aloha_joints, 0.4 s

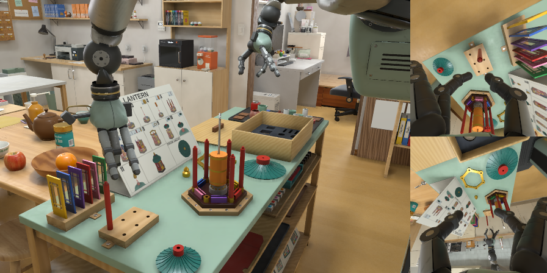R joints 124 76 -124 97 -70 32 -50, 504 -395 1127, 11 48 -87, -97 24 1, 59, tips 0 -39 145, 23 102 130, 0 37 146, -23 102 129. L joints 105 34 -125 85 -65 14 -70, 590 264 999, -1 1 -100, 86 -52 -1, 23, tips 0 21 145, 23 -101 131, 0 -20 146, -23 -101 131. Torso joints 845. Base. Camera 78 792 1310, 43 -84 -33, -89 -46 1
[1.830, 0.590, -2.185, 1.490, -1.131, 0.249, -1.224, 0.18, 0.000, 0.021, 0.145, 0.023, -0.101, 0.131, 0.000, -0.020, 0.146, -0.023, -0.101, 0.131, 2.166, 1.323, -2.160, 1.695, -1.227, 0.563, -0.880, 0.47, 0.000, -0.039, 0.145, 0.023, 0.102, 0.130, 0.000, 0.037, 0.146, -0.023, 0.102, 0.129, 0.845, 0.000, 0.000, 0.000]

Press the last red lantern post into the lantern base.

[1.777, 0.587, -2.175, 1.415, -1.122, 0.240, -1.300, 0.18, 0.000, 0.020, 0.145, 0.023, -0.103, 0.128, 0.000, -0.020, 0.147, -0.023, -0.103, 0.128, 2.164, 1.325, -2.161, 1.697, -1.225, 0.561, -0.880, 0.47, 0.000, -0.039, 0.145, 0.023, 0.102, 0.130, 0.000, 0.037, 0.146, -0.023, 0.102, 0.130, 0.846, 0.000, 0.000, -0.001]
